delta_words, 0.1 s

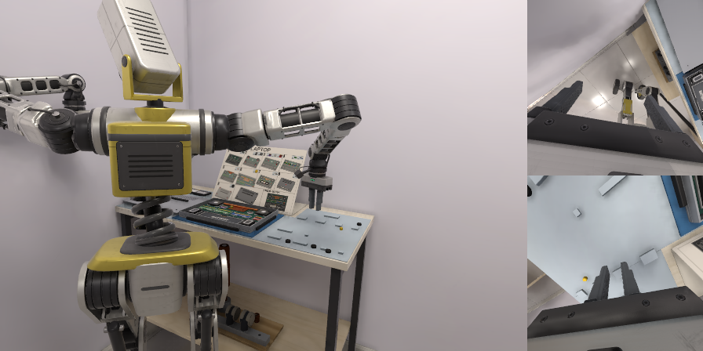R 205 350 1124, 0 100 0, -67 0 74, 22. L -644 133 1075, 0 100 0, 97 0 24, 110. Base. Camera 427, 1 20 98, 100 -3 0

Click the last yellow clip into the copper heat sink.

R right 54 down 2 near 22 tipaway 0 L right 0 B500500500
